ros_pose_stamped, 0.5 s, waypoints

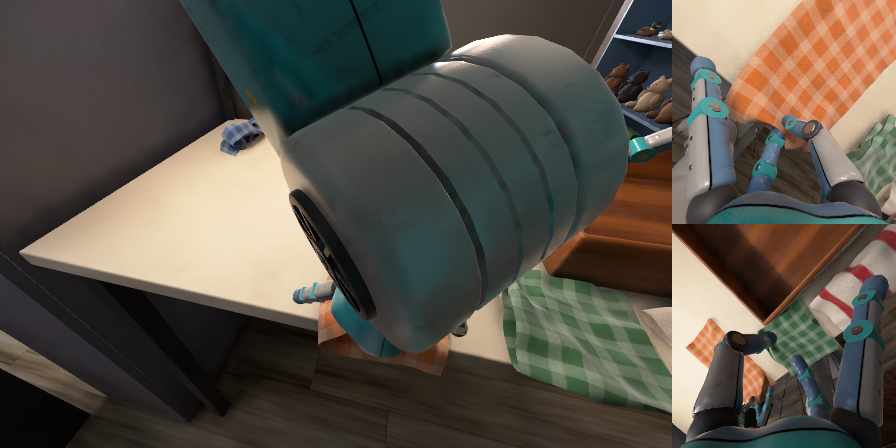R 401 -237 171, 28 0 -96, -96 2 -28, 26, tips 0 -20 123, 90 0 114, 0 20 123, -96 0 109. L 313 14 37, 38 1 -92, 92 2 38, 0, tips 0 6 125, 85 0 118, 0 -6 128, -75 0 122. Base. Head 14 40. Camera 159 21 280, 74 19 -65, 25 -97 0
right_pose: {position: {x: 0.4012, y: -0.2370, z: 0.1715}, orientation: {x: -0.695, y: 0.706, z: -0.097, w: 0.100}}
right_gripper: {position: 0.0262}
right_thumb: {thumb_x: 0.0000, thumb_y: -0.0197, thumb_z: 0.1229}
right_index: {index_x: 0.0899, index_y: 0.0000, index_z: 0.1139}
right_middle: {middle_x: 0.0000, middle_y: 0.0200, middle_z: 0.1230}
right_ring: {ring_x: -0.0959, ring_y: 0.0000, ring_z: 0.1089}
left_pose: {position: {x: 0.3134, y: 0.0140, z: 0.0368}, orientation: {x: 0.684, y: 0.703, z: 0.140, w: 0.134}}
left_gripper: {position: 0.0000}
left_thumb: {thumb_x: 0.0000, thumb_y: 0.0062, thumb_z: 0.1251}
left_index: {index_x: 0.0846, index_y: 0.0000, index_z: 0.1178}
left_middle: {middle_x: 0.0000, middle_y: -0.0061, middle_z: 0.1278}
left_ring: {ring_x: -0.0754, ring_y: 0.0000, ring_z: 0.1215}
base: {forward: 0.0000, left: 0.0000, turn_left: 0.000}
head: {pan: 0.248, tilt: 0.701}

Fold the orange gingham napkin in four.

right_pose: {position: {x: 0.4011, y: -0.2372, z: 0.1716}, orientation: {x: -0.695, y: 0.706, z: -0.097, w: 0.100}}
right_gripper: {position: 0.0261}
right_thumb: {thumb_x: 0.0000, thumb_y: -0.0195, thumb_z: 0.1229}
right_index: {index_x: 0.0933, index_y: 0.0000, index_z: 0.1107}
right_middle: {middle_x: 0.0000, middle_y: 0.0201, middle_z: 0.1230}
right_ring: {ring_x: -0.0956, ring_y: 0.0000, ring_z: 0.1092}
left_pose: {position: {x: 0.3072, y: 0.0142, z: 0.0202}, orientation: {x: 0.684, y: 0.703, z: 0.141, w: 0.134}}
left_thumb: {thumb_x: 0.0000, thumb_y: -0.0123, thumb_z: 0.1133}
left_index: {index_x: 0.0849, index_y: 0.0000, index_z: 0.1178}
left_middle: {middle_x: 0.0000, middle_y: 0.0239, middle_z: 0.1091}
left_ring: {ring_x: -0.0752, ring_y: 0.0000, ring_z: 0.1216}
head: {pan: 0.248, tilt: 0.699}
